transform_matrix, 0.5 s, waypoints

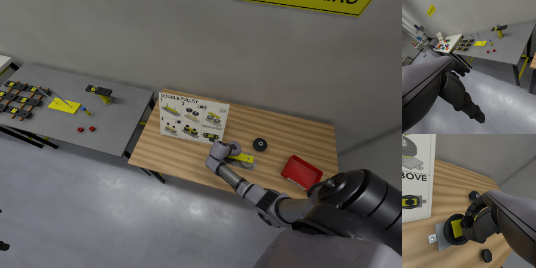R 334 -393 973, 0 1 -100, -22 -97 0, 30, tips 13 28 123, 23 71 125, 5 75 124, -11 40 61, -27 38 56. L 591 425 1312, 0 0 -100, -100 0 0, 96, tips 15 12 123, 26 -105 124, 5 -106 125, -16 -106 122, -40 -102 103. Base. Camera 205 -42 1883, 32 -30 -90, -69 -73 0
right matrix: 0.974 -0.225 -0.005 0.334 -0.225 -0.974 0.005 -0.393 -0.006 -0.004 -1.000 0.973; gripper: 0.030; thumb: 0.013 0.028 0.123; index: 0.023 0.071 0.125; middle: 0.005 0.075 0.124; ring: -0.011 0.040 0.061; little: -0.027 0.038 0.056
left matrix: 0.001 -1.000 -0.001 0.591 -1.000 -0.001 0.000 0.425 0.000 0.001 -1.000 1.312; gripper: 0.096; thumb: 0.015 0.012 0.123; index: 0.026 -0.105 0.124; middle: 0.005 -0.106 0.125; ring: -0.016 -0.106 0.122; little: -0.040 -0.102 0.103
base: 0.000 0.000 0.000

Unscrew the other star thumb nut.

right matrix: 0.604 0.797 -0.001 0.336 0.797 -0.604 -0.001 -0.394 -0.002 0.000 -1.000 0.973; gripper: 0.015; thumb: 0.021 0.062 0.108; index: 0.021 0.056 0.121; middle: 0.005 0.056 0.119; ring: -0.011 0.042 0.057; little: -0.027 0.039 0.052
left matrix: 0.001 -1.000 0.000 0.592 -1.000 -0.001 0.000 0.425 0.000 0.000 -1.000 1.312
